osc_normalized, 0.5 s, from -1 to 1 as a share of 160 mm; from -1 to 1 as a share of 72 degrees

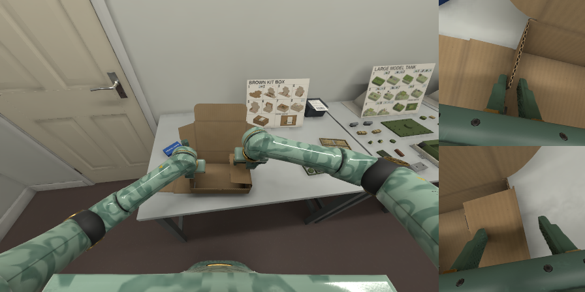R 481 -109 901, 34 -1 -94, -2 -100 0, 78. L 486 111 842, 42 1 -91, 0 -100 -1, 18. Base. Head 0 49. Camera 134 0 1400, 66 0 -75, 0 -100 0

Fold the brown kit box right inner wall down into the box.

[0.000, 0.000, 0.000, 0.000, 0.000, 0.000, -0.43, -0.148, 0.001, 0.350, 0.029, 0.137, -0.105, 0.33, 0.000, 0.000, 0.000, 0.000, 0.000]
